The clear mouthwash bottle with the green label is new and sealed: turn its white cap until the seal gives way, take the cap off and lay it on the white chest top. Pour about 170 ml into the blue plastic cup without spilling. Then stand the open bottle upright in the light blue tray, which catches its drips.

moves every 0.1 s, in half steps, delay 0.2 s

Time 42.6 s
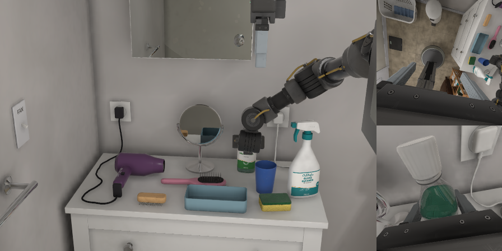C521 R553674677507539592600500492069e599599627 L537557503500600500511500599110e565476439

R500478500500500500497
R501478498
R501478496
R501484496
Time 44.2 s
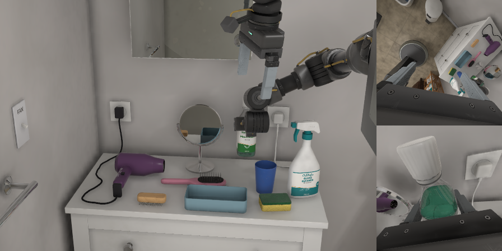C521 R551653674493539592600500508068e607592632 L534573505491598519463479591110e552482431

R484430470501470498500 L486574507542432491500e445548487
R486452470500476500500 L486572507545434488500
R490470472500482500500e540448508 L489562506540442487500
R490478475500484500500e537460503 L489552506536450486500
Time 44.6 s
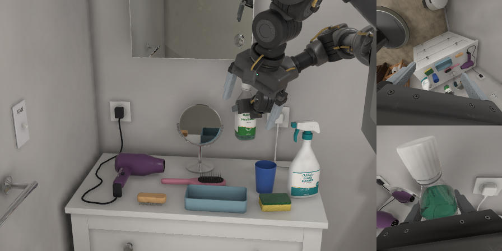C521 R547637669473539588595500530068e616573637 L531589507480590538424461552110e539492428

R493480475500484500500e530472499 L492550506533456486500
R491480474502484501500e521484500 L495546506533460486500
R490480472502484501500e511502499 L495540503532464485500
R491482471502484501500e503508497 L493540502532466485500
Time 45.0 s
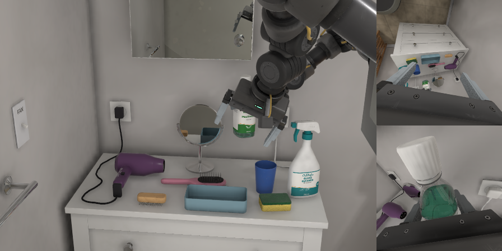C521 R545634664464540584592500539068e624564638 L529599509474582551409461516110e529504428

R485478463502480501500e497512500 L490550502535462480500
R481480452502474501500e494514500 L490560505546454474500
R476482439502468501500 L489564506552452468500
R474484430502466501500 L489564506556454463500
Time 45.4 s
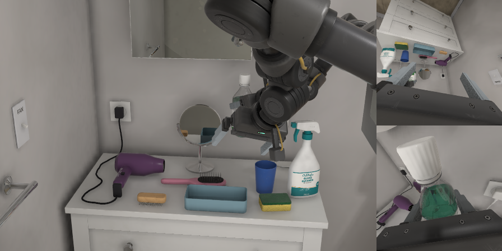C521 R543630657452540578585500552068e625566638 L527610510467570563406476477110e521517428

R475488425502466501500 L490560505553460464500
R476492424503468500500 L492556501550464464500e500746384
R476496424503468500500 L490552502551466462500e540750389
R476500421500464500500 L489554504554466459500
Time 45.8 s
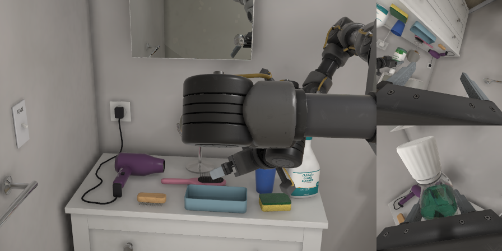C521 R538628642434539564570500571068e624568638 L525624512461554575417515446110e510555414

R477502417499462502500 L485556505556468456500
R475502412500464500500 L485554505559472456500
R472504407500464500500 L486550507559474456500
R470504403500464500500 L486550507558478452500e568588492
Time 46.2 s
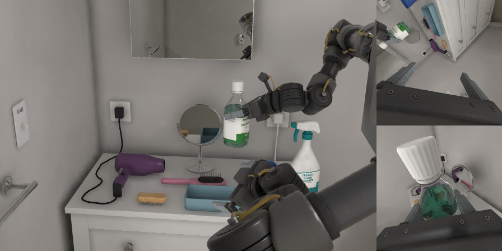C521 R532629625420539546550500587068e623570638 L523636513457538582444560443110e522601397

R470506400500464500500 L488546508556482451500e555566500
R468506396500462500500 L489542509556484448500e549554505
R470506394500462500500 L492538509551486447500
R470506392500464500500 L492534509548490444500
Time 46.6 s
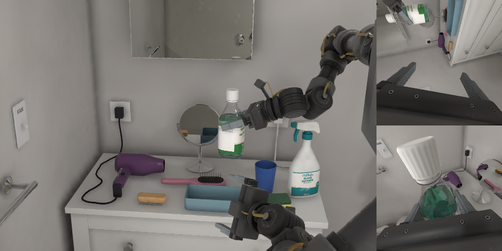C521 R526631605411539524526500597068e620575637 L521647515454520586479592468110e536621394

R468508390500464500500 L492532509547492443500
R465510388500464500500 L492526509545494441500
R467512389500466500500e448536484 L491520511542494439500
R465512390500468500500e442536481 L491512511541494438500
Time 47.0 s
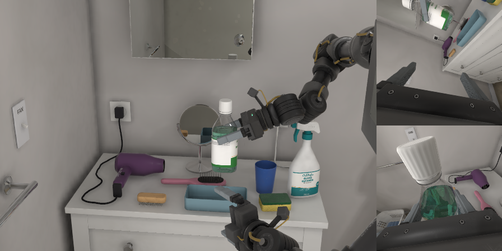C521 R519633583408539500499500600068e614581636 L519654517453508588521598503110e546630396

R465512393500470500500e440534480 L492506512538496438500
R467512392500470500500e437532478 L495502512537498436500
R470510397500470500500 L494500510535498435500
R473508405500472500500 L495500509535496435500
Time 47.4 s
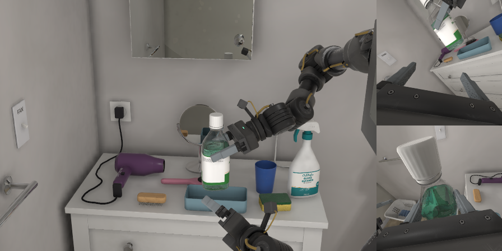C521 R511636560410539479477500597068e603589632 L517657520452504588560574530110e552636398

R477508422500478500500 L496500507534496437500e516512509
R481506433500482500500 L496500507533498441500e512508508
R485504447500486500500 L496500507528498450500
R489502458500488500500 L498500506523498459500
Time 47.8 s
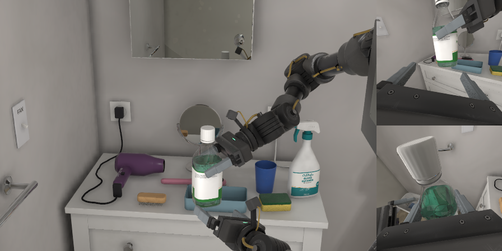C521 R506638543415539464461500592068e591595626 L516657521452504588583536544110e556639400

R494500474500492500500 L499498504515500473500
R499498489 L502498501508500488500
hold
R502496501500500500500
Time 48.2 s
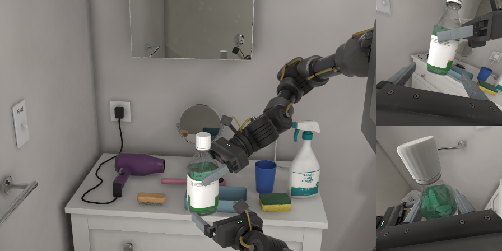C521 R503639534419539456453500588068e584597623 L515657523452503588588502548110e558640401

hold
hold
hold
hold
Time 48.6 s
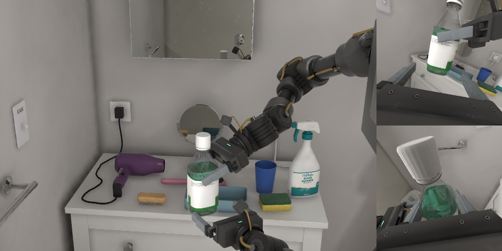C521 R503639534419539456452500588068e584597623 L515657523452503588588500548110e558640401

hold
R503498500
L501498498
hold
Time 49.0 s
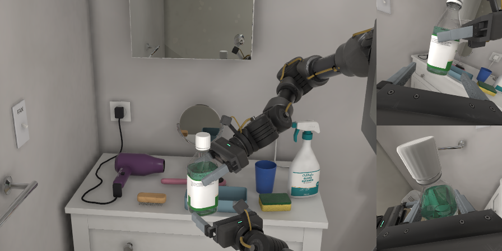C521 R503639534419539456452500588068e584597623 L515657523452503588588500548110e558640401

R501496498
L500500500500500500497
L496500510
L489500522
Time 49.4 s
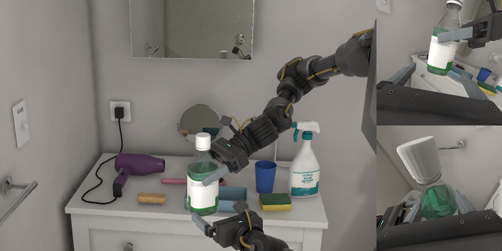C521 R503639534419539456452500588068e584597623 L515657523452503588588500548110e558640401

L483500535500500500497
L478500544
L475500547
L475500544500500500497
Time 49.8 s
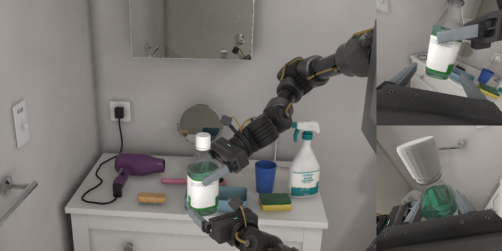C521 R503639534419539456452500588068e584597623 L512657528452503588588500548104e557640406

L480498538
L484498531500500500497
L488500524
L491500516498500499497
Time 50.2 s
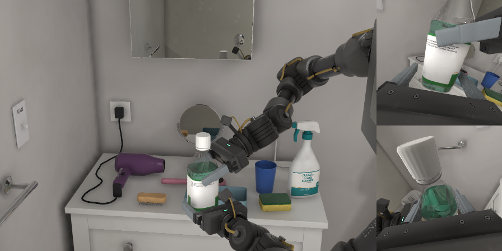C521 R503639534419539456452500588068e584597623 L507657537452503588588500548098e555639416

L496498510e491494511
L499498502e492496503
hold
L503500497500500500497
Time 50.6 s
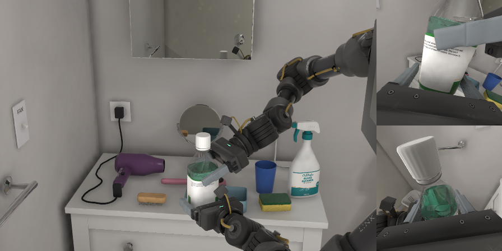C521 R503639534419539456452500588068e584597623 L505657541452504588588500548095e554638420

hold
L501500498500500500497
hold
L501500498500500500497
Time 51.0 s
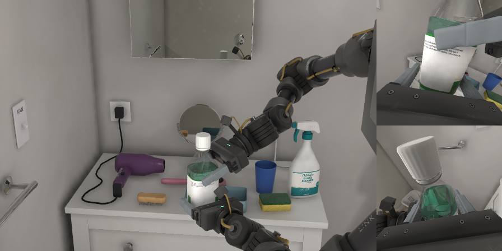C521 R503639534419539456452500588068e584597623 L506657540452504588588500548092e553638420

hold
L503498500500500500497
hold
L500498500502500501497
